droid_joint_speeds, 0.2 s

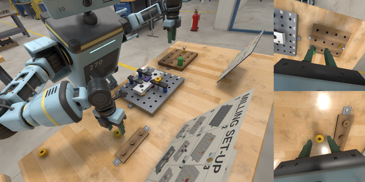R joints 116 52 -86 111 -92 92 -47, 484 -246 38, 1 1 -100, 96 27 1, 52. L joints 143 74 -90 125 -71 104 -126, 379 343 168, -1 0 -100, -2 100 0, 34. Torso joints 366. Base. Camera 812 -376 508, -58 49 -65, 73 66 -15

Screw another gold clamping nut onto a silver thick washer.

[-0.04, 0.00, -0.02, -0.01, -0.05, -0.04, 0.03, 0.53, 0.00, 0.00, 0.00, 0.00, 0.00, 0.00, 0.00, 0.69, 0.000, 0.000, 0.000, 0.00]
